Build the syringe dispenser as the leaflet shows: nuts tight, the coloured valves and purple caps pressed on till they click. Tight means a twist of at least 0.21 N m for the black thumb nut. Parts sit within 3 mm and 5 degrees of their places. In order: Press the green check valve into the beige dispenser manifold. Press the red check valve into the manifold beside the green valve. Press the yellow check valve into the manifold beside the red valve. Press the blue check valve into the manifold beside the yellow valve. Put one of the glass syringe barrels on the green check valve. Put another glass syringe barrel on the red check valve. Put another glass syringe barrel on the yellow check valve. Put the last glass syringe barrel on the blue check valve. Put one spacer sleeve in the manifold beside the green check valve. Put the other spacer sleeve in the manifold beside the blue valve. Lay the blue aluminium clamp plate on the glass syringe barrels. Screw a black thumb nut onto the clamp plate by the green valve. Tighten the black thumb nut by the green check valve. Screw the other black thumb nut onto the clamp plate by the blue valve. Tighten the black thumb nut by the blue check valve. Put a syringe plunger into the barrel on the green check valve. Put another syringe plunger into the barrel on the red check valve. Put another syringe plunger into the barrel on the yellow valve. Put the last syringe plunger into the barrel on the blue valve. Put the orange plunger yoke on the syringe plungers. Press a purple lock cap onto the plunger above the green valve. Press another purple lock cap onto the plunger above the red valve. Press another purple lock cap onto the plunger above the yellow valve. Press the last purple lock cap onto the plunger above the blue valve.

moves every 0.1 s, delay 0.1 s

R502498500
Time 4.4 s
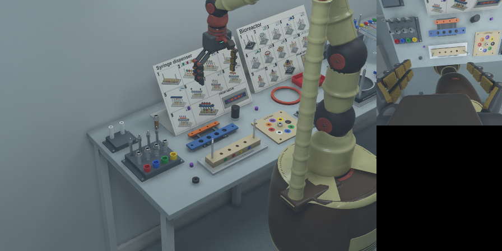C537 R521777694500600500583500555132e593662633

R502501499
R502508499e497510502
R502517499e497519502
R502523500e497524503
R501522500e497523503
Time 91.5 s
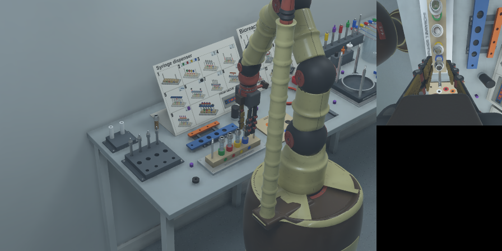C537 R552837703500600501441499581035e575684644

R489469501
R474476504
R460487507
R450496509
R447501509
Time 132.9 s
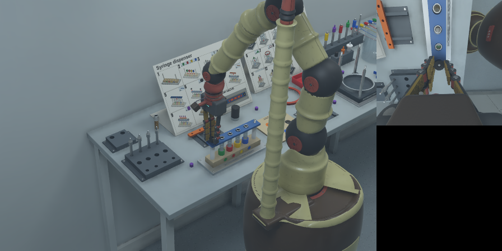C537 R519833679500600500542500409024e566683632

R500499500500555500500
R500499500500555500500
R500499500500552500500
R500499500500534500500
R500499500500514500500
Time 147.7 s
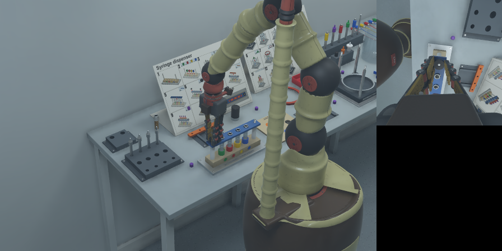C537 R519833679500600500445500584025e565682633

R501498499500558500500
R501498499500558500500
R501498499501558500500
R501498499501559500500
R501498500501559500500
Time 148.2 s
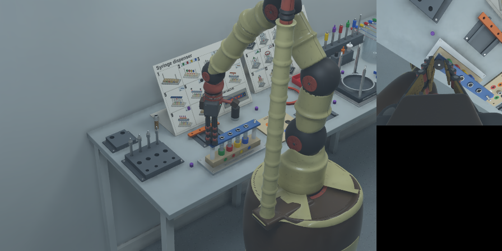C537 R519833679500600500544500590025e565682633

R501497500501559500500
R501497500501558500500
R501497500501558500500
R501497500501558500500
R501497500501559500500
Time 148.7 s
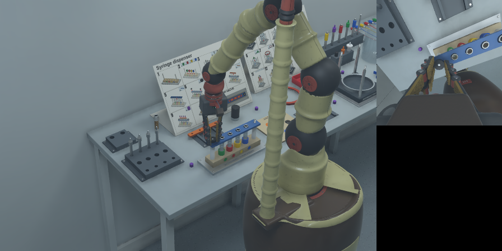C537 R519833679500600500600500507025e566682633

R501497500500559500500
R501497500500558500500
R501497500500558500500
R501497500500558500500
R501497500500559499500
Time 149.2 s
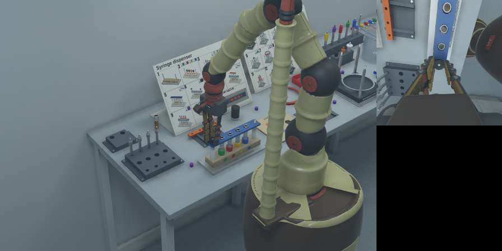C537 R519833678500600500556500417025e566682633

R501497500500559499500
R501497500500558500500
R501497500501558500500
R501497500501555500500
R501497500500536500500
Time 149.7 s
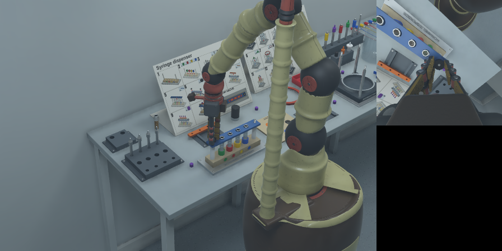C537 R518833679500600500458500409025e566683633

hold
hold
hold
R501497500501500500511
hold
hold
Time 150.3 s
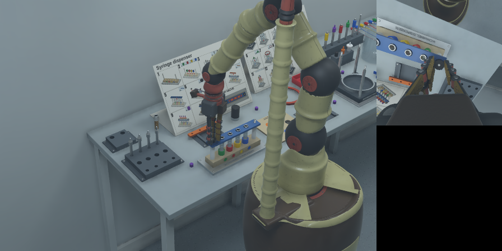C537 R518833678500600500447500415026e566683633

hold
hold
hold
R503499499500487500500
R502499499499465500500
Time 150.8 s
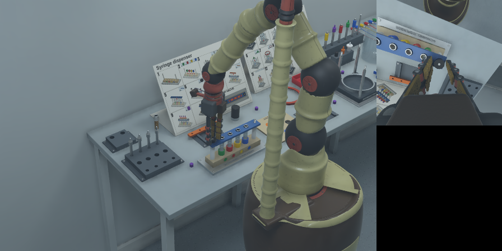C537 R518833679500600500453500412036e566682632

R502499499499449500500
R501499500500443500500
R502499500500442500500
R502498499500441500500
R502498499500441500500
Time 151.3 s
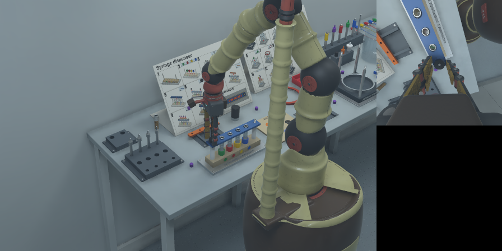C537 R518833679500600500537500407036e566682633

R501498500500442500500
R501499500499442500500
R501499500499442500500
R502499500500442500500
R502498500500442501500
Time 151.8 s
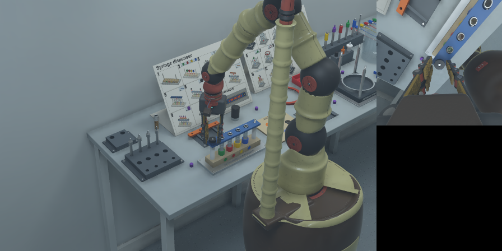C537 R518833679500600500600500496036e565682633

R502498499500441501500
R501498500500442500500
R501499500500442500500
R501499500499442500500
R502499500500442500500
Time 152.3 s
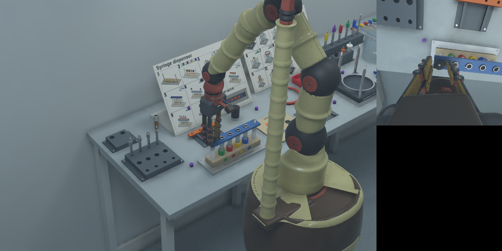C537 R518833679500600500554500584036e566682633

R502498500500442500500
R502498499500441500500
R501498499500441500500
R501499500500442500500
R501499500500442500500
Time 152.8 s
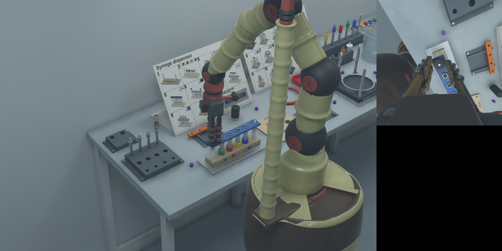C537 R518833679500600500454500589036e566682632

R501498500499442500500
R501498499499442500500
R502498500500442501500
R502499500500442501500
R502499500500442500500
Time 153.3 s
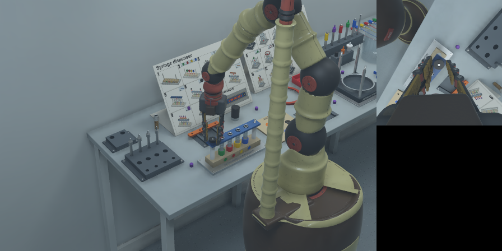C537 R519833679500600500400500505036e566682633

R501499499500441500500
R501498499500454500500
R501498500500476500500
hold
hold
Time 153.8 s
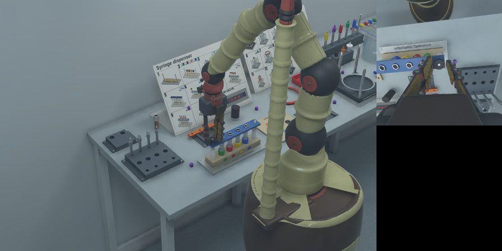C537 R518833679500600500416501445036e565682633

R502499499500501501464
hold
R502498499500500500500
R501498500
hold
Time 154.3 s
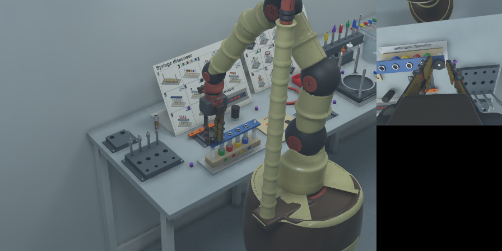C537 R518833678500600500416500446032e566682632

hold
hold
hold
hold
hold
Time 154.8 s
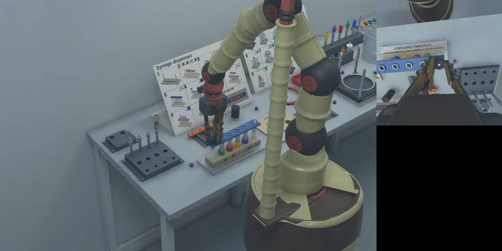C537 R518833679500600500416500446025e565682632

R501498500500512500500
R501498500500535500500
R501498500500552500500
R501498500500558500500
R501498500500558500500
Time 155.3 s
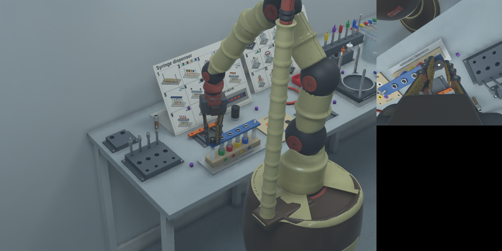C537 R518833679500600500400500505025e565682633

R501498500501558500500
R501498500501558500500
R501498499501558500500
R501498499500559500500
R501498499500559500500
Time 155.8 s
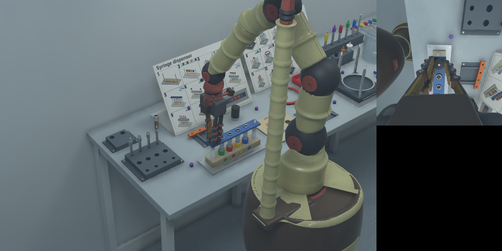C537 R518833679500600500454500589025e565682633

R501498499500558500500
R501498499500558500500
R501498499500558500500
R501498499500559500500
R501498499501559500500
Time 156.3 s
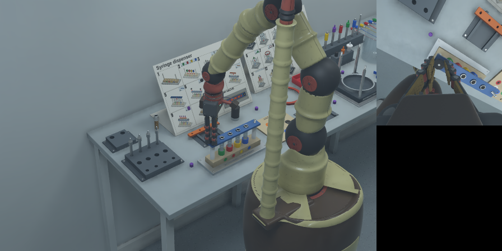C537 R519833679500600500553500585025e565682633

R501498500501558500500
R501498500501558500500
R501498500501559500500
R501498500501559500500
R501498500501558500500
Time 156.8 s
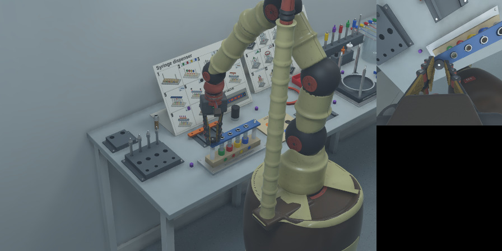C537 R519833679500600500600500496025e566682633

R501498500500558499500
R501498500500558499500
R501498500500559500500
R501498500501558500500
R501497500501558499500
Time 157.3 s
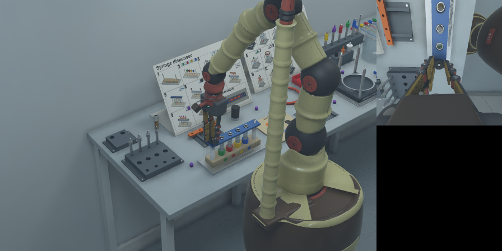C537 R519833678500600500547500412025e566682633

R501497500500558500500
R501497500500559500500
R501497500500559500500
R501497500500546500500
R501497500500524500500
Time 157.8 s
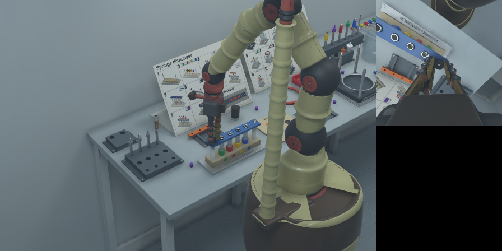C537 R518833679500600500453500412025e565682633

hold
hold
hold
R502497500500500500511
hold
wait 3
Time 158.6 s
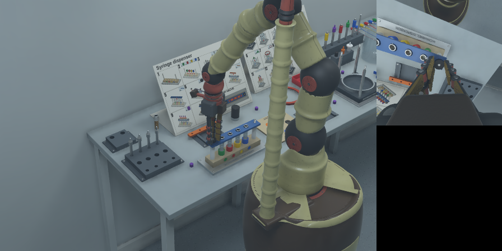C537 R518833679500600500447500415027e566682632

hold
hold
hold
R501499499500488500500
R501499499500467500500
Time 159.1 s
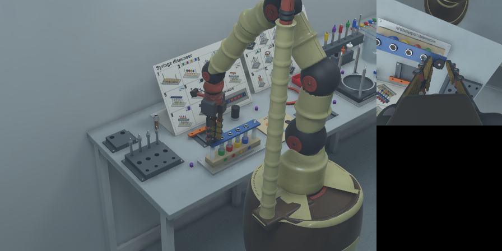C537 R518833679500600500452500412036e566682633

R501499500500451500500
R502498500500446500500
R502498500500445501500
R502498499499445501500
R502499500499445500500
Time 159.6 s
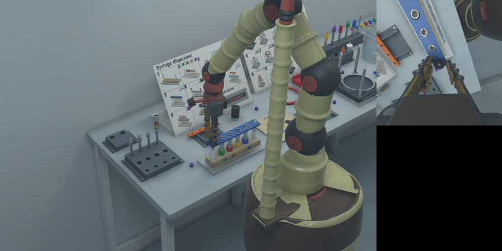C537 R519833678500600500542500409036e566682632

R501499500500445500500
R501499500500445500500
R501498499500445500500
R501498500500445500500
R502498500500445500500
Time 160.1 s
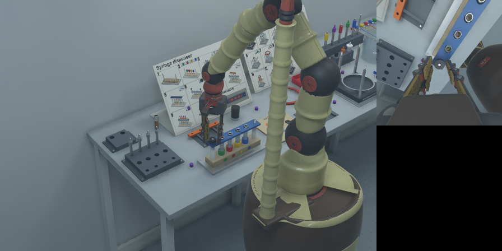C537 R518833679500600500597500475036e566682632

R502499500499445500500
R502499500499445500500
R501499500500445500500
R501498500500445501500
R501498499500445500500
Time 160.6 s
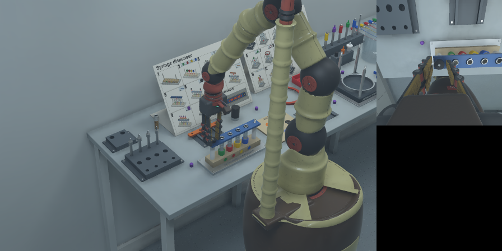C537 R518833679500600500567500574036e566682633

R502498499500446500500
R501499500500445500500
R501499500499445500500
R501499500499445500500
R502498500500445500500
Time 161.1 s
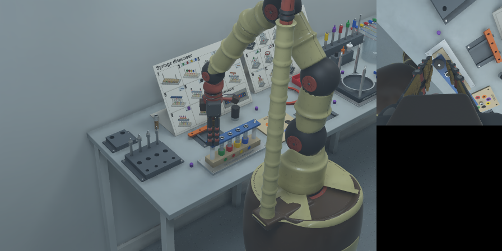C537 R518833679500600500476500597036e565682633

R502498500500445501500
R502498499500445501500
R501499499500457500500
R501499500500478500500
hold
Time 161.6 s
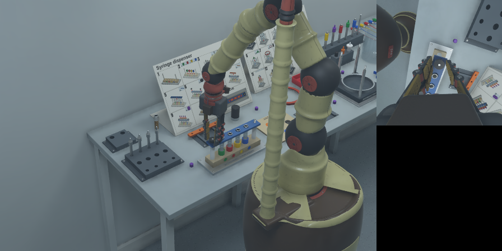C537 R518833679500600500414500552036e565682633

hold
R502498499500500500464
hold
hold
R501499500
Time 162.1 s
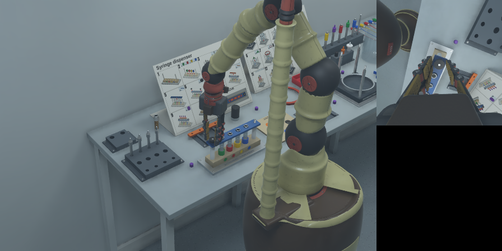C537 R519833678500600500414500551036e566682633

hold
hold
hold
hold
hold
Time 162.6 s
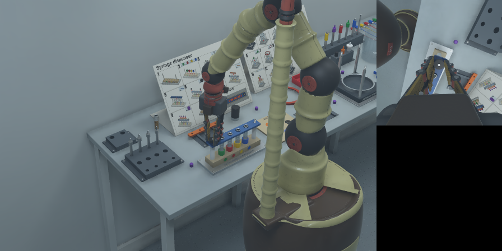C537 R518833679500600500414500551026e565682633

hold
R501498500500512500500
R501498500500533500500
R501498500500548500500
R501498500501554500500
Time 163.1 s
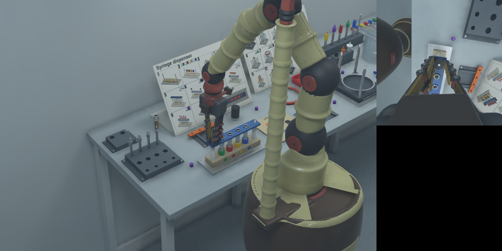C537 R518833679500600500433500574025e565682633

R501498500501555500500
R501498499501555500500
R501498499500555501500
R501498499500554500500
R501498499501554500500
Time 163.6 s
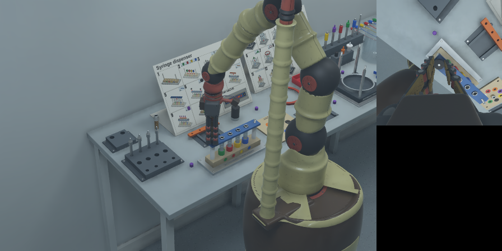C537 R519833679500600500533500594025e565682633

R501498499501555500500
R501498499501555500500
R501498499501555500500
R501498500501555500500
R501498500501555500500
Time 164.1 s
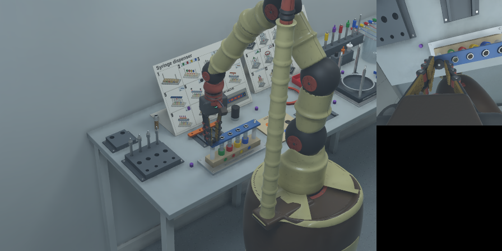C537 R519833679500600500594500534025e565682633

R501498500501555500500
R501498500501555500500
R501498500500555500500
R501498500500554500500
R501498500500554500500
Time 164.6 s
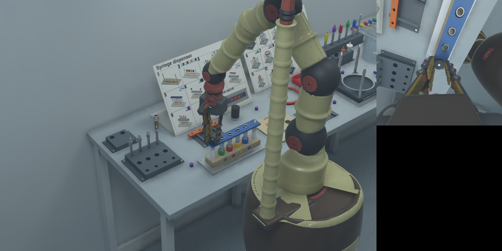C537 R519833679500600500575500434025e566682633

R501498500500555499500
R501498500500556499500
R501498500501556500500
R502498500501544500500
R503498500500524500500
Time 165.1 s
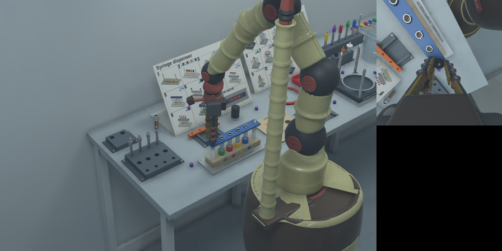C537 R518833679500600500494500400025e565682633

R503498500500509500500
hold
hold
R503498499500502500513
hold
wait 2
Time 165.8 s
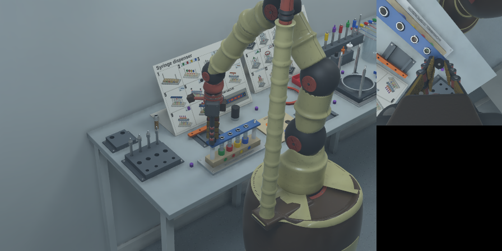C537 R518833679500600500488500401025e566682633

hold
R501498500
hold
hold
hold
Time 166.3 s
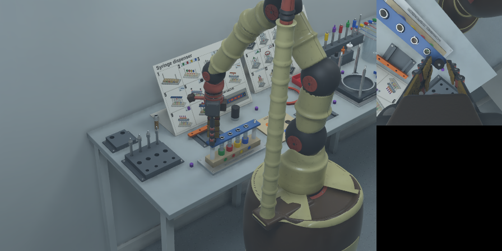C537 R518833679500600500487500401038e566682633

hold
hold
hold
R502498499
hold
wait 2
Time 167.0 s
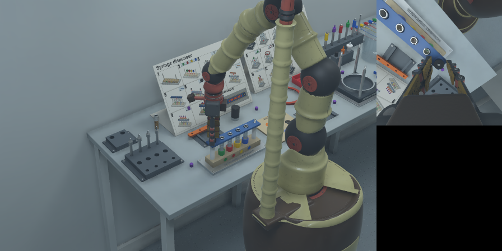C537 R518833678500600500487500401038e566682632

R501487501
R501474504
R499464515500496500500
R498463528500491500500
R495467542500486500500
